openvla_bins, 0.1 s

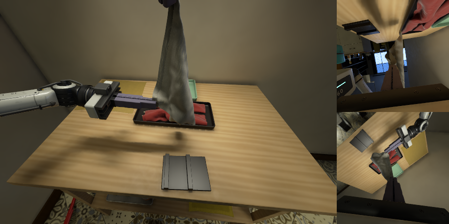R -2 -200 219, 3 27 96, -64 -73 23, 2. L -48 -26 388, 99 11 -1, 8 -68 73, 2. Base. Head 6 43. Camera 439, 0 -73 -68

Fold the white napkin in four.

128 128 128 128 128 128 0 126 128 128 128 128 128 0 128 128 128 128 128
